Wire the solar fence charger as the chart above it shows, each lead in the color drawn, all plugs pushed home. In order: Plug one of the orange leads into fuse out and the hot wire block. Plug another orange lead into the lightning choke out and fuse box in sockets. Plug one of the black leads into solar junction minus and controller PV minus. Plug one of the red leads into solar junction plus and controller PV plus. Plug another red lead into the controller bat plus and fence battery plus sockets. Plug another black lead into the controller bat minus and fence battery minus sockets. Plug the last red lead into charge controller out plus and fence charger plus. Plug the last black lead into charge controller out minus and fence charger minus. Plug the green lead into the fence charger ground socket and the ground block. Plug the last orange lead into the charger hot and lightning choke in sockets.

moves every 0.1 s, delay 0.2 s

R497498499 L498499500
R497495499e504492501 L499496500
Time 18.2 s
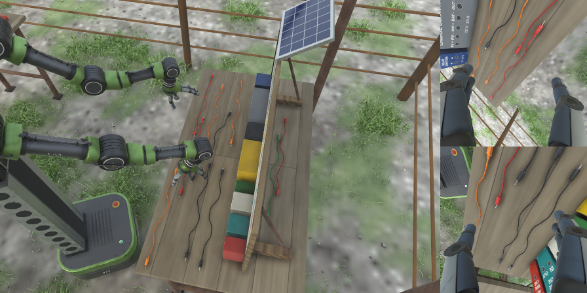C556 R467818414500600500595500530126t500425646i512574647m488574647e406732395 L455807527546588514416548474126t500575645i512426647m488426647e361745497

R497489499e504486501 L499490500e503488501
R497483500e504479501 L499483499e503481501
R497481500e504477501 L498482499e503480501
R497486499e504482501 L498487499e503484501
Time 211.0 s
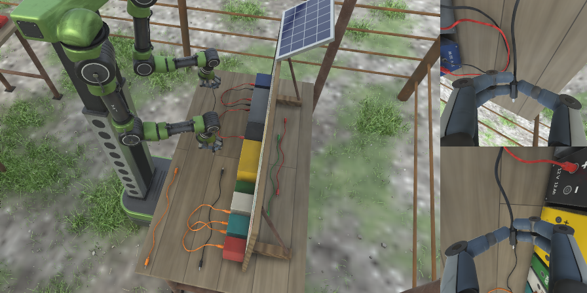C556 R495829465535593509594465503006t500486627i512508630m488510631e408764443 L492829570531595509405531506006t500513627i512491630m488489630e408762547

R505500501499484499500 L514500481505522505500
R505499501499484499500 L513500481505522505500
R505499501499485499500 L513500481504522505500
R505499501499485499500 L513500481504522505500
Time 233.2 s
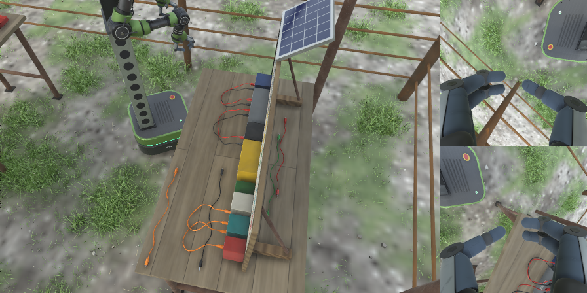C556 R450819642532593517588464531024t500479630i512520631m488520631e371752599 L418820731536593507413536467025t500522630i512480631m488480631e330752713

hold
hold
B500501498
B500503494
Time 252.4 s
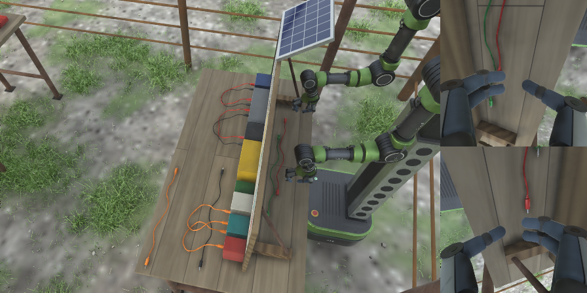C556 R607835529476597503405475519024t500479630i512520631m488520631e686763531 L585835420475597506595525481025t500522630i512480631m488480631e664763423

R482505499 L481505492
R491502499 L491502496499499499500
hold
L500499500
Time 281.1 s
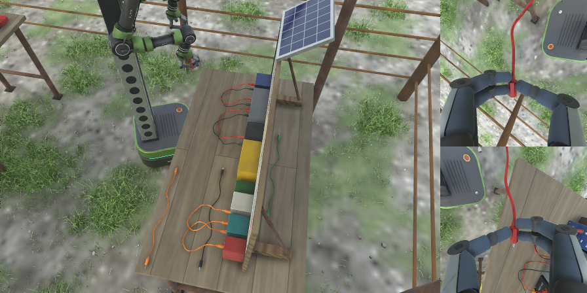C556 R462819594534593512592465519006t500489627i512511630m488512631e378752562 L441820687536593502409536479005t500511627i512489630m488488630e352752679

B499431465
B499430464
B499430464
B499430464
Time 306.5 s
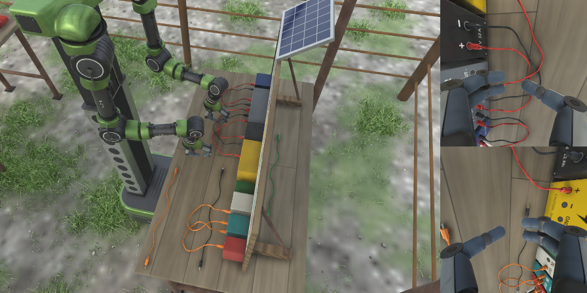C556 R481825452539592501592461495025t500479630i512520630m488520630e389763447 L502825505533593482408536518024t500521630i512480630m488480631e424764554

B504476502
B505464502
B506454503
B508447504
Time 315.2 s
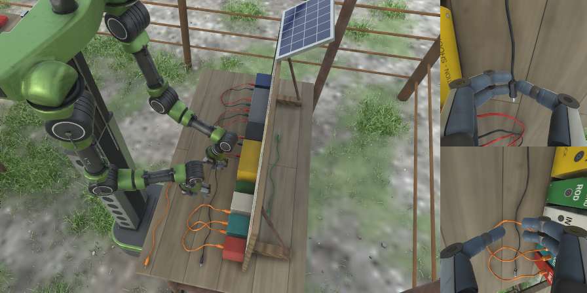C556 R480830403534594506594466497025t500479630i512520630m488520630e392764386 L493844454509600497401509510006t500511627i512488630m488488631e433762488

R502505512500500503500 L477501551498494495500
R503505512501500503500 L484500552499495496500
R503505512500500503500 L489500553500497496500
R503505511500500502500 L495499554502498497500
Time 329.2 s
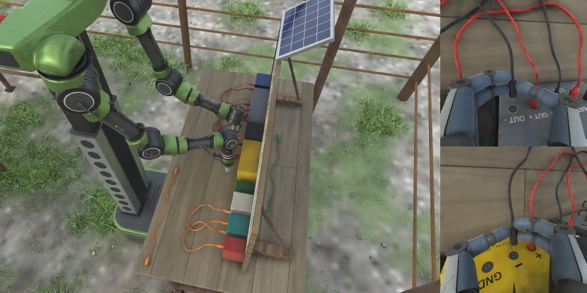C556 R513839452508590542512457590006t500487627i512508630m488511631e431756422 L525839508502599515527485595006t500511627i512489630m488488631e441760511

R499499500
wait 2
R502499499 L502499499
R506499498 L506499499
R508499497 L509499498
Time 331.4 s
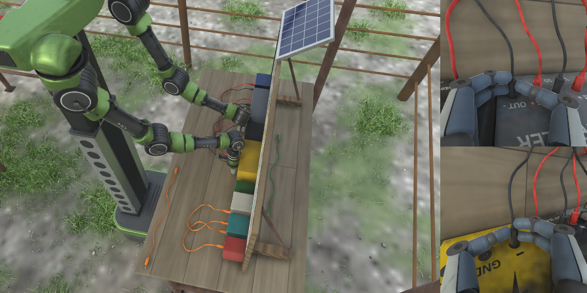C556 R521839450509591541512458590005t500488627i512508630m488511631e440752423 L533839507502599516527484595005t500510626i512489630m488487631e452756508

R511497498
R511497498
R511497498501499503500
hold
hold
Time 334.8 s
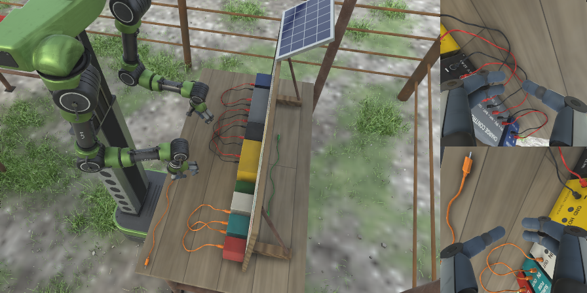C556 R463823422537592515588461526025t500479629i512520630m488520630e371760410 L480823505532594488429532563025t500522629i512480631m488479630e392760529

R464494486501521502500 L466495500492479502500
R464494485501521501500 L466494500492479503500
R465494485501520501500 L467494501492480503500
R471495488500517501500 L472495500494483503500
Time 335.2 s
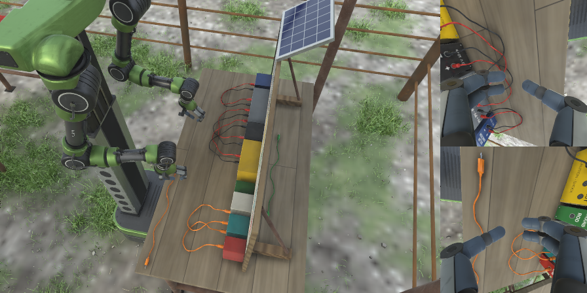C556 R450821417537593506593463502025t500479629i512520630m488520630e358756412 L468821505534593488416536540025t500522629i512480631m488479630e381756533

R477496491500513501500 L479497500495487502500
R486498494500508501500 L487498500497492502500
R493499496500505501500 L493499500498496501500
hold
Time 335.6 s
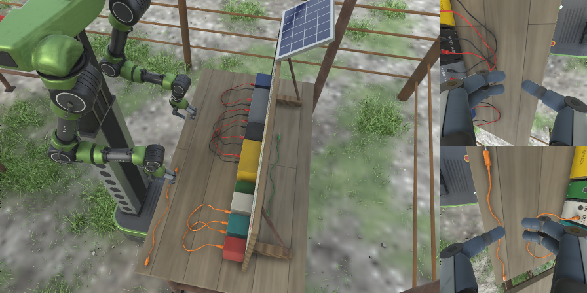C556 R440819412537593499592464483025t500479629i512520630m488520630e350752415 L458819505534593488409536518025t500522629i512480631m488479630e374752534

hold
hold
hold
hold
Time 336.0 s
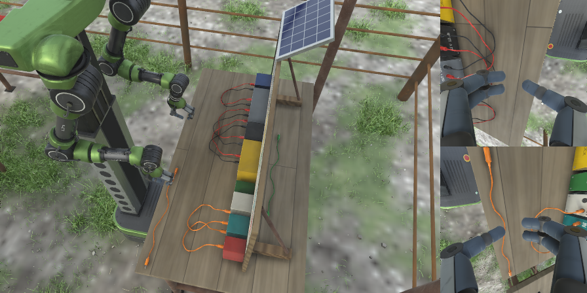C556 R439819411536593498591464481025t500479629i512520630m488520630e350752416 L457819505534593488408536517025t500522629i512480631m488479630e373752534

hold
R501500501 L501500500
L501501501
hold
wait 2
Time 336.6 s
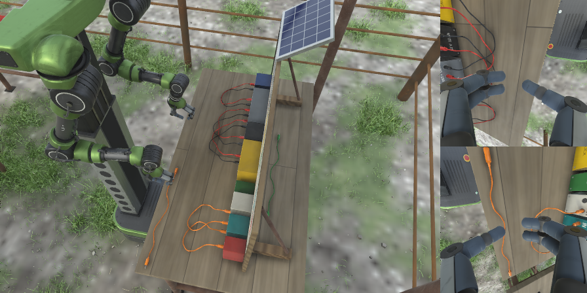C556 R439819412536593498591464481025t500479629i512520630m488520630e350752415 L458819505534593488408536517025t500522629i512480631m488479630e373752534

hold
B500503501
B500508503
B500513504
L501500502 B500518506
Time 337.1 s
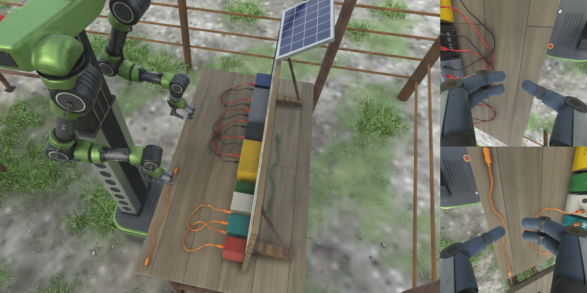C556 R440819413536593499591464481025t500479629i512520630m488520630e351752417 L458819506534593488408536517025t500522629i512480631m488479630e373752535

B500524508
B500529510
B500534512
B500539514
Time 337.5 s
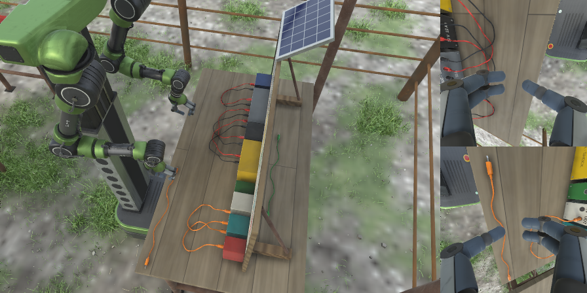C556 R442819422536593499592464483025t500479629i512520630m488520630e354752425 L459819515534593489408536515025t500522629i512480631m488479630e374752544

B500543515
B500547516
B499551518
B499555519
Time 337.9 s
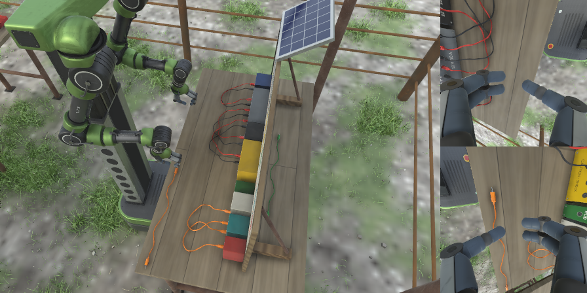C556 R448819441536593501592464487025t500479629i512520630m488520630e359752442 L460819535535593490407536511025t500522629i512480631m488479630e374752562

B499558520
B500561522
B499564523
B499567523
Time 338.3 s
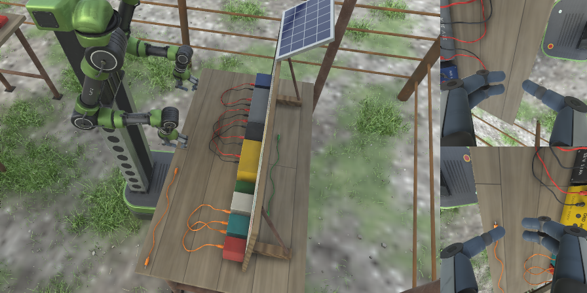C556 R454819472536593503593464493025t500479629i512520630m488520630e365752464 L460819567535593492407536505025t500522629i512480631m488479630e372752585

R500500501 B499568523
B499569524
B499570525
B499572525
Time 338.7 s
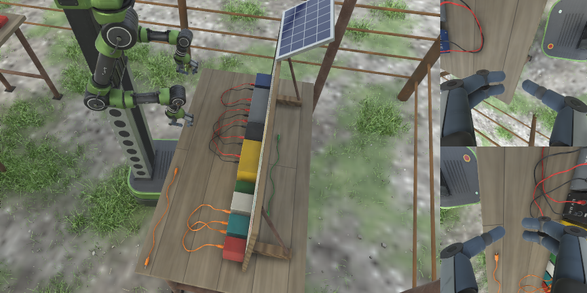C556 R458819502536593505593464499025t500479629i512520630m488520630e370752492 L458819597536593494407536499025t500522629i512480631m488479630e369752613

B499572525
B499571525
B499570525
B499569524
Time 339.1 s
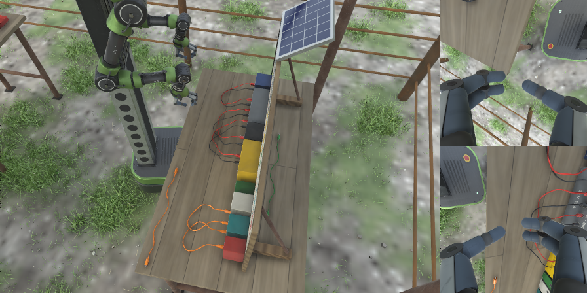C556 R461819537535593508593464506025t500479629i512520630m488520630e374752521 L454819632536593497407536492025t500522629i512480631m488479630e364752641

B499568523
B499566523
B499564523
B499561522
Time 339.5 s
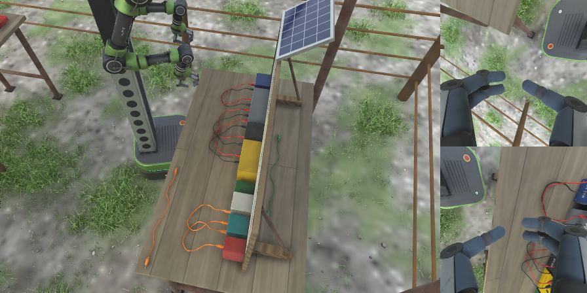C556 R460819576534593511592464513025t500479629i512520630m488520630e375752549 L446819670536593500408536485025t500522629i512480631m488479630e356752668

B500558520
B500555519
B499551518
B499547516
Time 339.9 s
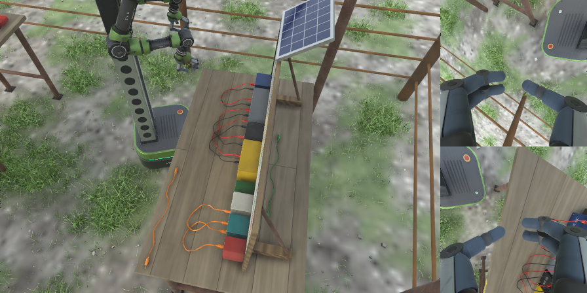C556 R458819606534593513591464519025t500479629i512520630m488520630e375752573 L438819698536593502409536479025t500522629i512480631m488479630e348752691

B500543514
B500538513
B500533512
B500528510
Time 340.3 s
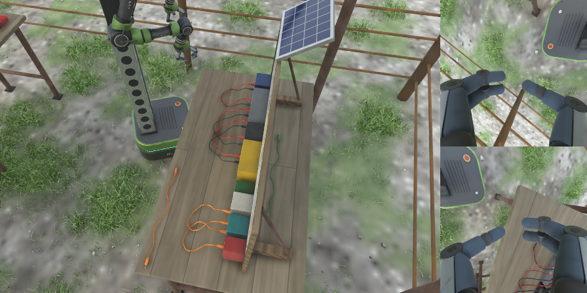C556 R455819627533593514590464523025t500479629i512520630m488520630e373752591 L430819719536593504410536475025t500522629i512480631m488479630e342752707

B500524508
B500518507
B500513505
B500507502
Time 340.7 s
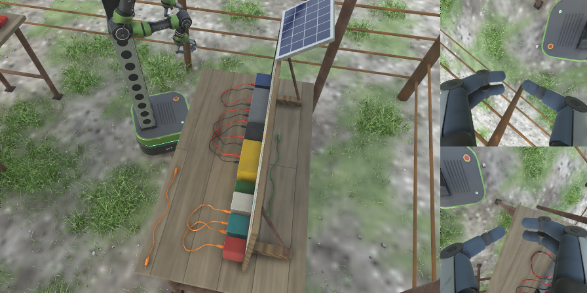C556 R453819639533593515590464525025t500479629i512520630m488520630e372752601 L426819730536593505411536473025t500522629i512480631m488479630e338752716

hold
hold
hold
B500501498
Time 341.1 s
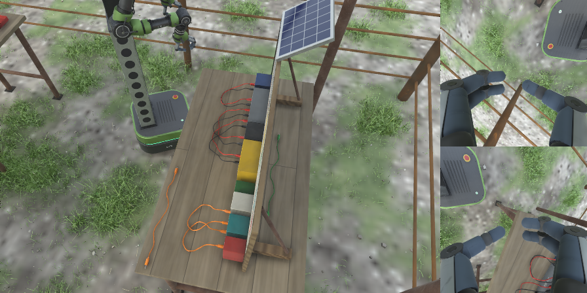C556 R453819641533593515590464526025t500479629i512520630m488520630e372752602 L425819732536593505411536472025t500522629i512480631m488479630e337752718

B500504494
B500508488
B500511482
B501514477
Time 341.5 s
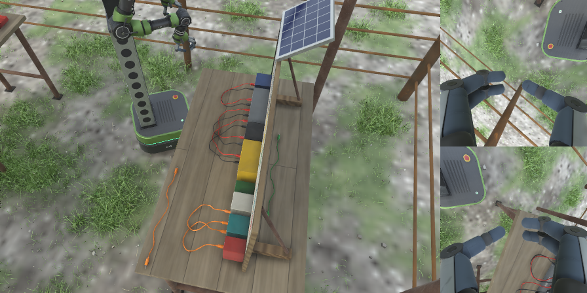C556 R452819640533593515590464525025t500479629i512520630m488520630e370752604 L426819732536593505410536473025t500522629i512480631m488479630e337752720

B501516472
B501519467
B501522462
B501526457
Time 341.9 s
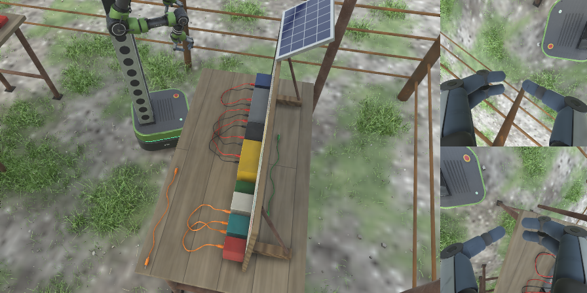C556 R448819641534593512592464518025t500479629i512520630m488520630e364752611 L429819734536593502409536480025t500522629i512480631m488479630e340752730

B501528452
B502531447
B503533443
B503536439
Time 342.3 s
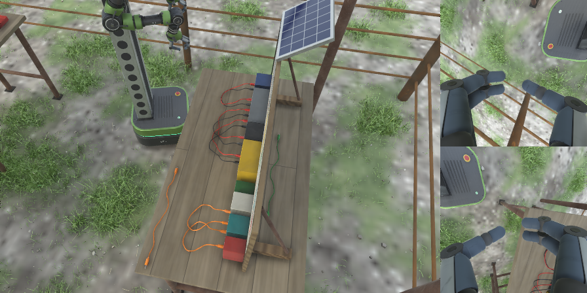C556 R442819643535593508593464505025t500479629i512520630m488520630e353752626 L435819738536593497407536493025t500522629i512480631m488479630e347752747

B503538435
B503540432
B503542429
B503544425
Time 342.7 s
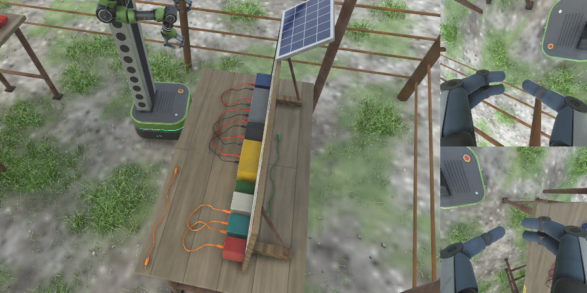C556 R433819648536593501593464488025t500479629i512520630m488520630e343752647 L444819742535593490407536510025t500522629i512480631m488479630e360752767

B504545422
B504546420
B504548419
B504549417
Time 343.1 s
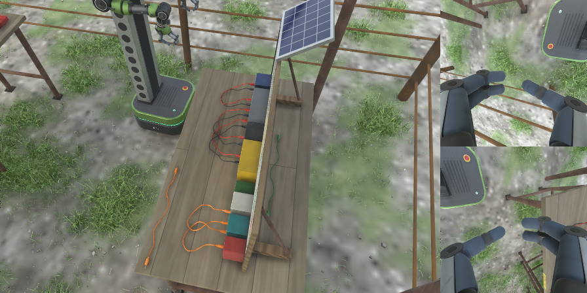C556 R424819655536593493587464467025t500479629i512520630m488520630e336752675 L456819744532593483412536531025t500522629i512480631m488479630e380752788

B505550415
B505550413
B505551413
B505551413
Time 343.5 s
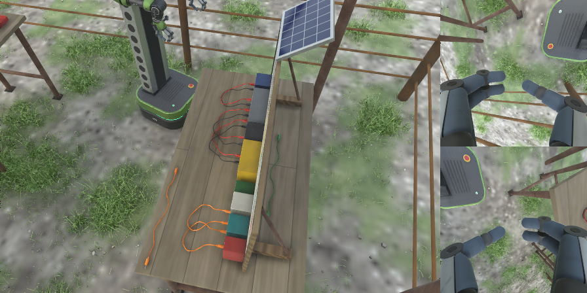C556 R416819665533593484577464447025t500479629i512520630m488520630e336752707 L469819744527593475422536552025t500522629i512480631m488479630e407752805

B505551413
B505551413
B505550414
B504550415
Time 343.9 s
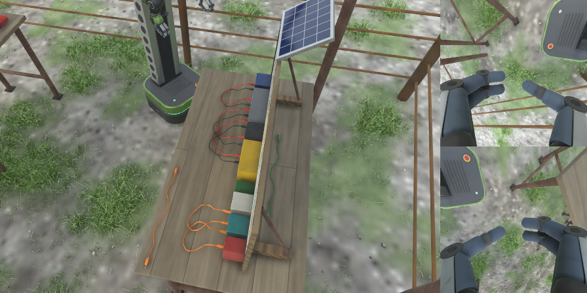C556 R411819679527593475558464427025t500479629i512520630m488520630e345752739 L484819739518593469441536572025t500522629i512480631m488479630e438752815

B504549416
B504548418
B505547420
B504546422
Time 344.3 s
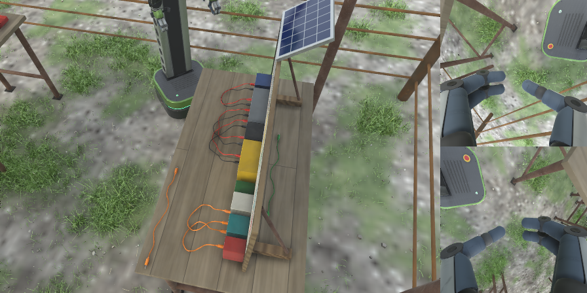C556 R409819692520593469538464415025t500479629i512520630m488520630e360752766 L496819731510593465461536585025t500522629i512480631m488479630e470752816

B504544425
B503542428
B503540431
B503538435
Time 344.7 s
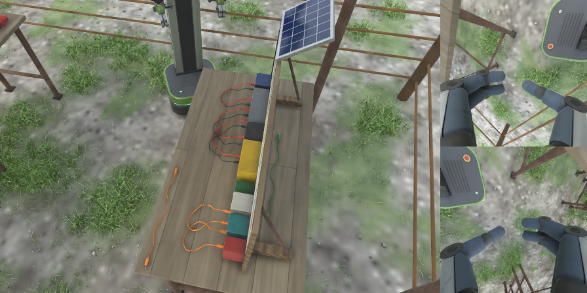C556 R411819702513593466520464409025t500479629i512520630m488520630e380752787 L503819723502593464478536591025t500522629i512480631m488479630e498752811

B503536439
B502533442
B502531446
B502529451
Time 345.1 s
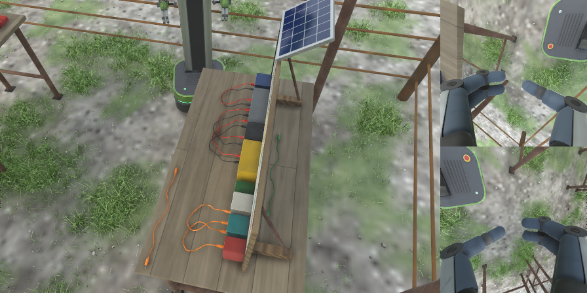C556 R414819712506593464500464407025t500479629i512520630m488520630e399752800 L509819713495593464498536593025t500522629i512480631m488479630e520752801

B501526456
B501522461
B501520466
B501517472
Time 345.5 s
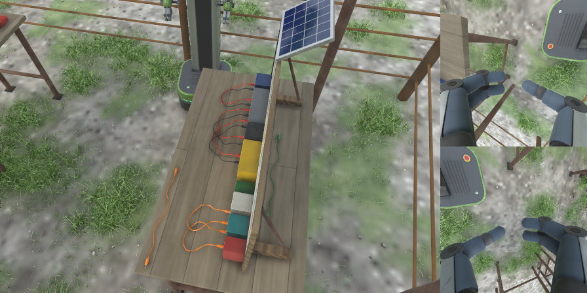C556 R417819717501593464489464407025t500479629i512520630m488520630e414752807 L511819707490593465509536593025t500522629i512480631m488479630e534752792

B501514477
B500510482
B500508487
B500504492
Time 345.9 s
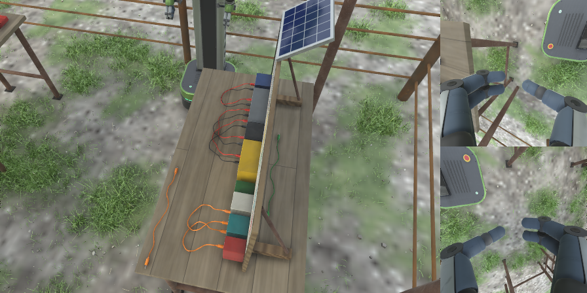C556 R419819721498593464481464409025t500479629i512520630m488520630e423752810 L512819702487593466517536592025t500522629i512480631m488479630e541752787

hold
hold
hold
hold
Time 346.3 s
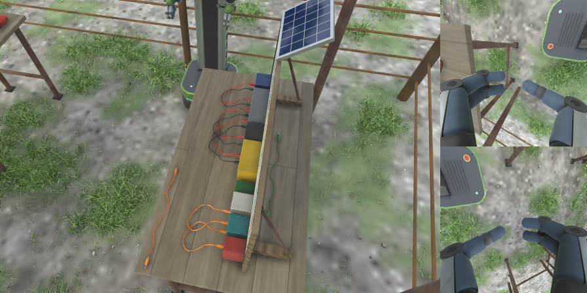C556 R419819721497593464479464409025t500479629i512520630m488520630e424752811 L512819701487593466519536591025t500522629i512480631m488479630e543752785

hold
hold
B500501500
B500504500
